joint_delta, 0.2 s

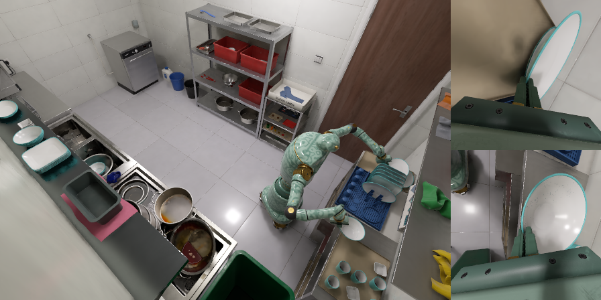R joints 63 77 -39 120 117 -100 137, 479 -350 986, 35 19 -92, 85 34 40, 2. L joints 92 73 -94 85 70 -42 -38, 636 523 894, 71 12 -69, 68 14 72, 3. Torso joints 254. Base. Camera 214 -1317 2499, -40 50 -76, 78 63 1

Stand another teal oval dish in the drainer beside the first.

R501502502502501502499498 L550506473511523478496497 T499 B500500500
